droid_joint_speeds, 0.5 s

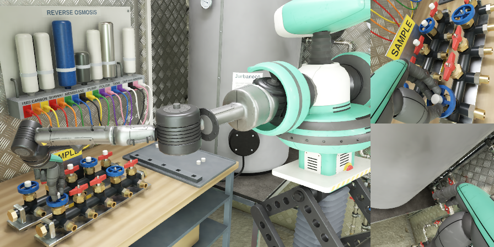R joints 75 122 -16 138 110 -94 56, 264 -355 400, -1 0 -100, 88 -48 -1, 96, tips 15 -12 123, 21 106 124, 4 106 125, -13 107 122, -28 104 102. L joints 116 99 -113 51 126 -79 -83, 308 711 126, 0 0 -100, -87 50 1, 13, tips 15 -32 125, 24 -60 125, 6 -59 125, -10 -43 56, -22 -42 51. Torso joints 247. Base. Camera -539 911 597, 76 -56 -32, -59 -81 1

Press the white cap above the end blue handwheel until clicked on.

[0.00, 0.00, 0.00, 0.00, 0.00, 0.00, 0.00, 0.00, 0.000, 0.000, 0.000, 0.000, 0.000, 0.000, 0.000, 0.000, 0.000, 0.000, 0.000, 0.000, 0.000, 0.000, 0.000, 0.00, 0.00, 0.00, 0.00, 0.00, 0.00, 0.00, 0.69, 0.000, 0.014, 0.000, 0.000, -0.020, 0.000, 0.000, -0.021, 0.000, 0.000, 0.005, 0.012, 0.000, 0.005, 0.009, 0.000, 0.000, 0.000, 0.000]
